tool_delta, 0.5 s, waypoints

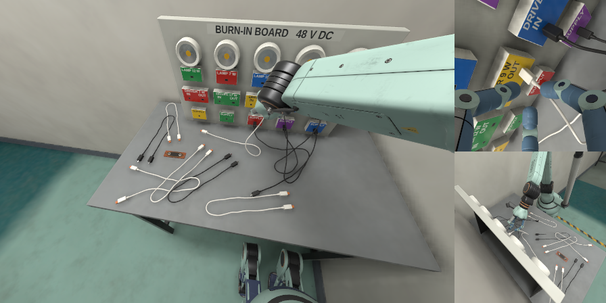R 140 337 442, 14 70 70, -15 72 -68, 26, tips 0 -21 146, 18 11 146, -18 10 147. Base. Head 10 54. Camera 1323, 0 80 59, 100 0 0

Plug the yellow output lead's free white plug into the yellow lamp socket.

R449517457503481487501t500500500i500500500m501499499 B500500500
